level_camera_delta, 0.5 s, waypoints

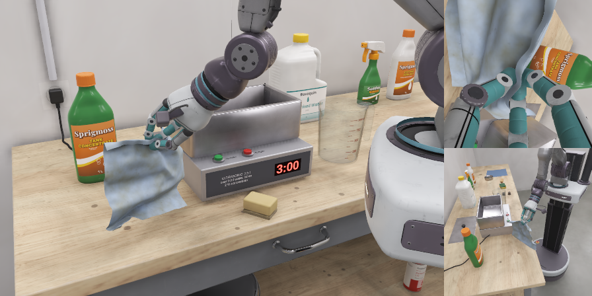R -115 269 653, -69 68 26, -30 -58 75, 0, tips 0 -7 126, 5 3 125, -2 1 123. Camera 461, 0 40 92, 100 1 0

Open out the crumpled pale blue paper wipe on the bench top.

R496494500493508511529t500524485i475485479m522487481
